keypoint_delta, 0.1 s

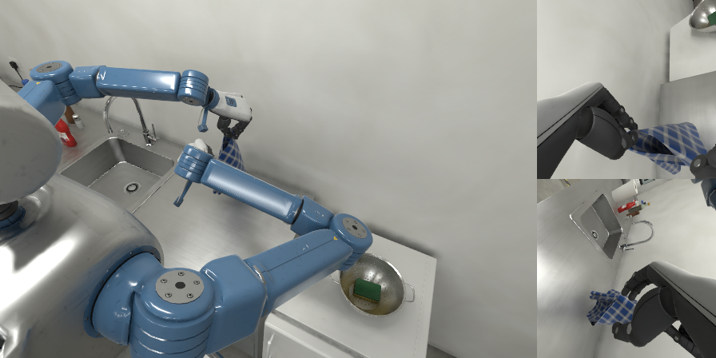R -176 748 738, 41 81 42, -72 1 69, 64, tips 21 24 176, 33 109 178, 9 109 178, -14 57 94, -30 55 85. L -101 688 898, -9 93 36, -96 1 -27, 0, tips 25 -47 175, 34 -65 176, 4 -63 175, -14 -61 80, -31 -60 72. Camera 1149, 2 72 69, 100 -3 0

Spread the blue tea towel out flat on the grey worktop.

R482498512513491502511489513t500500500i500500500m500500500r500500500l500500501 L505500502491500497490500501t500472490i494512495m502508495r500500500l501501500
